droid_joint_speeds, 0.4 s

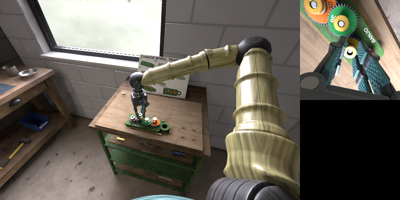R joints 116 54 53 117 97 69 -114, 651 -269 93, 0 0 -100, 17 99 0, 22. Torso joints 676. Base. Head -29 40. Camera 124 -42 675, 67 -38 -64, -49 -87 0

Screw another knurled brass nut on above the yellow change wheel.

[0.04, -0.02, -0.06, 0.00, 0.01, -0.04, 1.95, 1.00, 0.001, 0.000, 0.000, 0.000, 0.00, 0.00]
